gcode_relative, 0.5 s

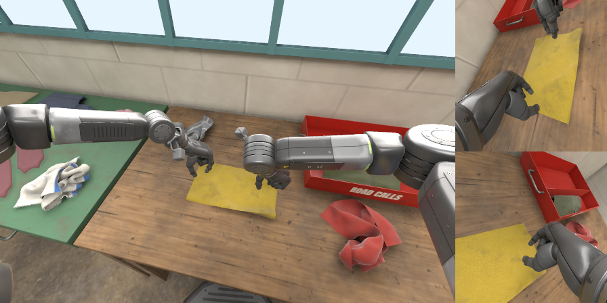R 424 -90 857, -5 17 -98, 51 -84 -17, 15, tips 15 26 125, 15 68 126, 6 44 74, -10 40 66, -21 39 60. L 458 124 858, -18 5 -98, -53 84 14, 16, tips 15 -26 124, 15 -68 125, 6 -44 75, -10 -40 66, -21 -39 60. Base. Head 4 46. Camera 93 6 1381, 66 5 -75, 7 -100 0

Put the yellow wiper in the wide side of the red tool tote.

T1 G91 G1 X30.3 Y-4.5 Z-2.5 A-4.9 B-0.5 C-18.3 S19.8
T1 M100 (thumb) -0.1 -1.7 0.0
T1 M100 (index) -0.8 3.1 0.0
T2 G91 G1 X29.2 Y-7.2 Z-2.8 A-2.2 B-4.4 C-18.7 S20.5
T2 M100 (thumb) -0.1 2.8 0.0
T2 M100 (index) 0.1 -1.8 0.0
